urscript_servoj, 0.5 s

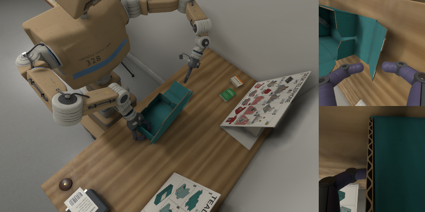R joints 104 12 -116 104 -63 -34 88, 510 -123 853, 64 4 -77, -4 100 2, 5, tips 0 -11 129, 0 10 128. L joints 100 54 -100 91 -51 28 65, 472 238 915, 16 -64 -75, -26 71 -66, 29, tips 0 25 130, 0 -21 131. Torso joints 426. Base. Camera 694 -359 1755, -24 40 -88, 76 64 8
servoj([1.8199, 0.2084, -2.0215, 1.8142, -1.0914, -0.5971, 1.5378]) # right
rq_move(246) # right
set_thumb([0.000, -0.011, 0.129]) # right
set_index([0.000, 0.010, 0.128]) # right
servoj([1.7483, 0.9507, -1.7370, 1.5877, -0.8956, 0.4971, 1.1422]) # left
rq_move(196) # left
set_thumb([0.000, 0.025, 0.130]) # left
set_index([0.000, -0.021, 0.131]) # left
set_torso([0.426])
set_base([0.000, 0.000, 0.0000])

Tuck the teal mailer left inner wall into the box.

servoj([1.7936, 0.1989, -2.0463, 1.8164, -1.0713, -0.6645, 1.5452]) # right
rq_move(255) # right
set_thumb([0.000, -0.005, 0.126]) # right
set_index([0.000, 0.003, 0.125]) # right
servoj([1.7385, 1.0134, -1.7763, 1.6332, -0.8241, 0.4513, 0.8282]) # left
rq_move(210) # left
set_thumb([0.000, 0.021, 0.131]) # left
